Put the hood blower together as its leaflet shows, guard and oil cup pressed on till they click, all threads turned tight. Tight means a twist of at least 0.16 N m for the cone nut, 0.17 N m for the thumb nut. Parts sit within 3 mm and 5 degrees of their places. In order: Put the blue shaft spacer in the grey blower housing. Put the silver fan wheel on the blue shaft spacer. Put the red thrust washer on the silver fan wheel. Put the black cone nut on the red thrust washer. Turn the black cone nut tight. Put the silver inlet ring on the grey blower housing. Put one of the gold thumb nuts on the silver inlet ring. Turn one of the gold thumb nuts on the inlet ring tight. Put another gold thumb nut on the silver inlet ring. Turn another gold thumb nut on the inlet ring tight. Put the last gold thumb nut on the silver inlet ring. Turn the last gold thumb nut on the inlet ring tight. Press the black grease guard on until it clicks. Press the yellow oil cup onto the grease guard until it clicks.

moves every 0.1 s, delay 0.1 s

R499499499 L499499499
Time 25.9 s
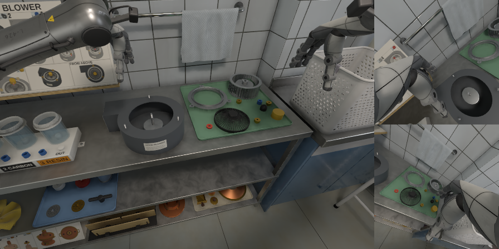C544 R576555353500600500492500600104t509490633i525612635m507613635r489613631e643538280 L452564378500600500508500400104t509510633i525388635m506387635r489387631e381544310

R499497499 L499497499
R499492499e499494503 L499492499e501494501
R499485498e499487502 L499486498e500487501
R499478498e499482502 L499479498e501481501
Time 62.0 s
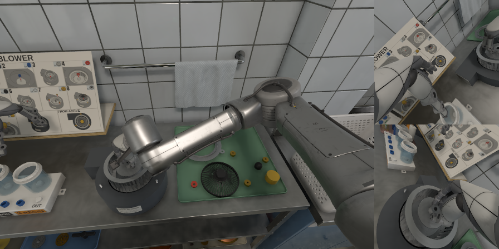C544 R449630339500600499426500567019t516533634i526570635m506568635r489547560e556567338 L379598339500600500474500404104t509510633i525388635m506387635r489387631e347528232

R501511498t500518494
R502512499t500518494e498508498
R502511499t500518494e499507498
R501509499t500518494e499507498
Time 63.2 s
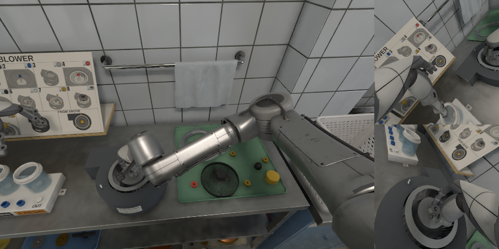C544 R449644338500600499425500567019t516533634i526570635m506568635r489547560e555577336 L379598339500600500474500404104t509510633i525388635m506387635r489387631e346529232

R502506499t499518494
R502506499t499518494
R501505499t499518494
R501502499t499518494
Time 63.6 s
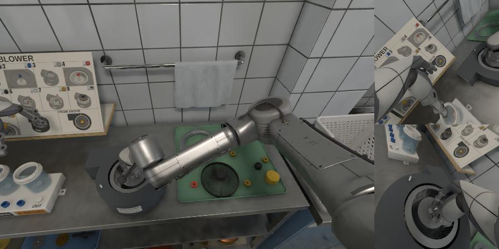C544 R449647338500600499426501567019t516533634i526570635m506568635r489547560e555579335 L379598339500600500474500404104t509510633i525388635m506387635r489387631e346529232

R501499499t499518494
Rt499518494
Rt499518494
R501500499t499514496i499492497m500494497
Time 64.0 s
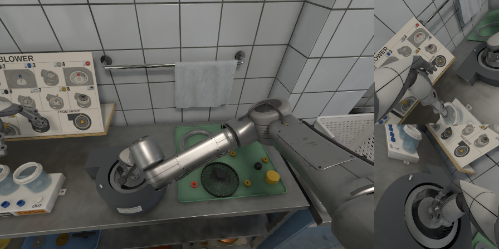C544 R449648339500600500426500567019t516533634i526570635m506568635r489547560e555580335 L379598339500600500474500404104t509510633i525388635m506387635r489387631e346529232

R501499499t500505499i500497499m500498499
R501498499t500499500i500501500m500501500
R501498499
Ri499501500m500501500
Rt500500499i500501500m500501500
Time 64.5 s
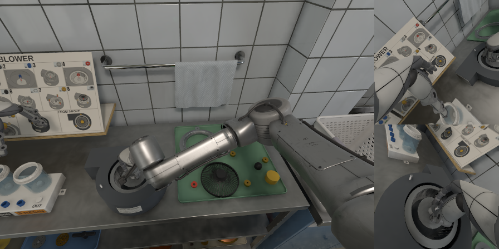C544 R449648339500600500426500567023t515531634i526571635m506569635r489547560e555580335 L379598339500600500474500404104t509510633i525388635m506387635r489387631e346529232

R501498499t500498500i500503500m500503500
R501494499t499493500i500507500m500508500r500499503
R501488499t499493500r500499506
R501481499t499495500i500503500e499485504
R501477499r500499506e499481505
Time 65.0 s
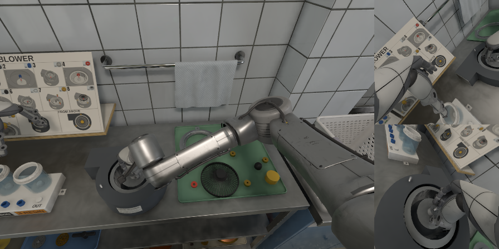C544 R449645338500600500426500567035t514525634i526577635m506576635r489546563e555579336 L379598339500600500474500404104t509510633i525388635m506387635r489387631e346529232

R501476499r500498505e498483504
R501478499e498485503
R501483500r500499502e500486503
R502489499e499491502
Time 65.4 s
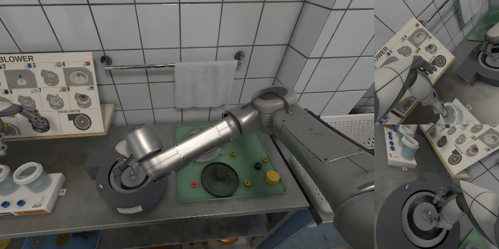C544 R449636339500600500426500567038t514523634i526578635m506578635r489544570e555571337 L379598339500600500474500404104t509510633i525388635m506387635r489387631e346529232

R501494499
hold
R501499499
hold
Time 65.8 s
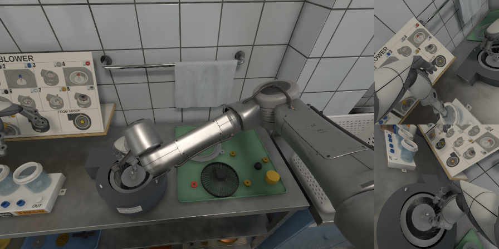C544 R449633339500600500426500567038t514523634i526578635m506578635r489543571e555569338 L379598339500600500474500404104t509510633i525388635m506387635r489387631e346529232

hold
Rt499497501i499505501m500495498
Rt498487502i497516502m499482486
Rt496475501i494526501m499474469
Rt496472498i493526498m500476453
Rt497480497i493518497m501487465
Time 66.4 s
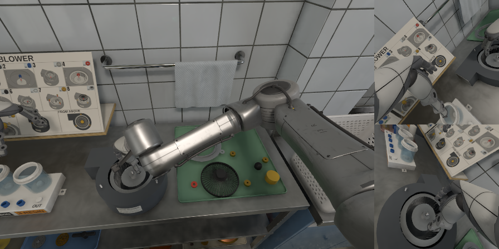C544 R449633339500600500426500567056t511505636i522600637m505554611r489543571e555569338 L379598339500600500474500404104t509510633i525388635m506387635r489387631e346529232

Rm501497483
Rm501499494
Rm500501495
R502499499500501500500t500504501i500498501
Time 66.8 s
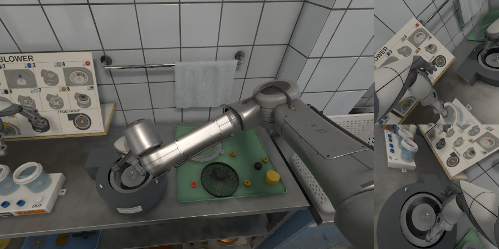C544 R449633339500600500426500567072t509490633i516610635m507546583r489543571e555569338 L379598339500600500474500404104t509510633i525388635m506387635r489387631e346529232

R508500499500505500500t501507501i500495501
R515501499500509500500t501510500i500492500
R524502498500513500500t502510500i500491500
R532504498500516500500t502510500i500490500
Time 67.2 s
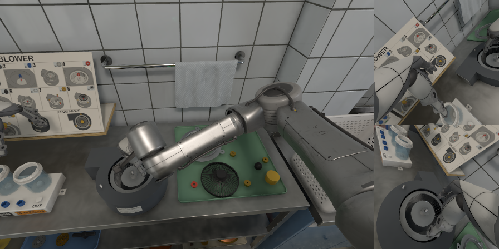C544 R453633338500600499432500574060t510499634i516603636m506548580r489543571e557570338 L379598339500600500474500404104t509510633i525388635m506387635r489387631e347529232

R541506498500518500500t502510497i500490497
R546508498500518499500t502510493i500489493e528510495
R548511498500518499500t502510490i500490490e529509494
R547513497500518499500t502509491i500491491e529513492
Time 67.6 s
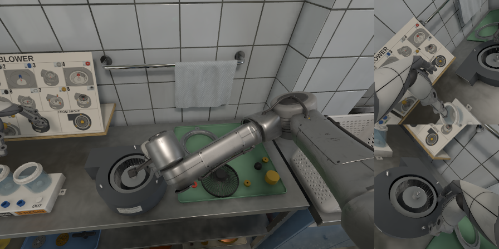C544 R471637338499600499454500589039t513513629i516588631m506548580r489543571e568576336 L379598339500600500474500404104t509510633i525388635m506387635r489387631e346529232

R546518497500518499500t502510495i501491495e527516490
R544522498500518499500t500504500i500500501
R542526498500518499500t500503501i501496498m500499498r500500499
R539527497500517499500t499495500i500497499m500499500r500500501
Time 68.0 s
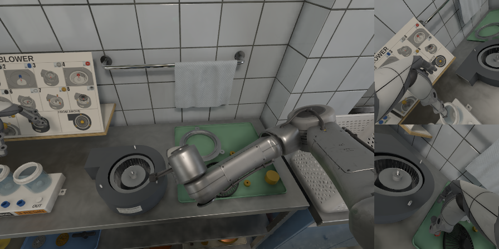C544 R488644337499600499477500597025t515522623i517580624m506548580r489543571e581583331 L379598339500600501474501404104t509510633i525388635m506387635r489387631e346529232

R534525498500518499500t500499498i500499498e515519487
R528520498500518499500t500501498i500498500m500500501r500500501
R520514498500515499500t501504499
R513510499500511499500t501505500
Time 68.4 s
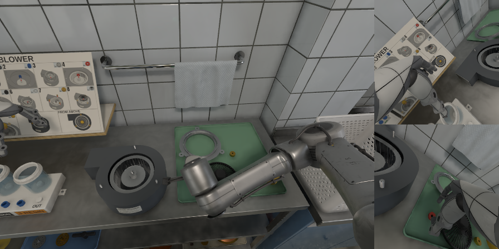C544 R503655336499600499506501600025t515521622i517577623m506547580r489543572e589592325 L379598339500600500474500404104t509510633i525388635m506387635r489387631e346529232

R507505499501506499500t500501500
R503501499t500505499i501494499m500500499r500500498
R501499499500500500500t500501500i500499500m500501500r500500499
Rt500503500i500498500
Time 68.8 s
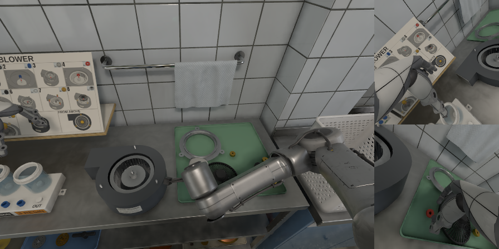C544 R506657336500600500514500599020t515524622i517575623m506547580r489543571e590595323 L379598339500600500474500403104t509510633i525388635m506387635r489387631e346529232

R501500499t500500501i500503501m500500501r500500501
R502503499
R502508499i500501500
R502513499
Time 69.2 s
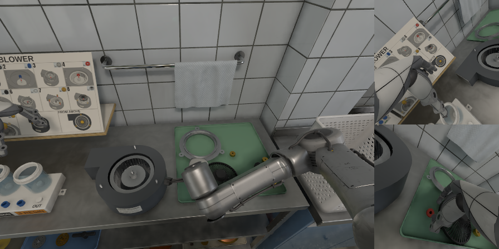C544 R506658336500600499514501599019t516526622i518576624m506547580r489543571e590595323 L379598339500600500474500404104t509510633i525388635m506387635r489387631e346529232

R501517499e498506498
R501516499
R501512499
R501506499
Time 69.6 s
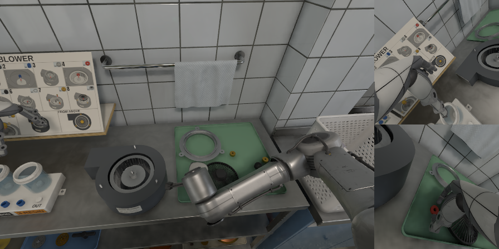C544 R506665336500600499514501599019t516526622i518575623m506547580r489543571e589598321 L379598339500600500474500404104t509510633i525388635m506387635r489387631e346529232

hold
R501501499
Ri499501501
hold
R501500499
Rt500502500i500500501
R501500499t501505500i501496501
hold
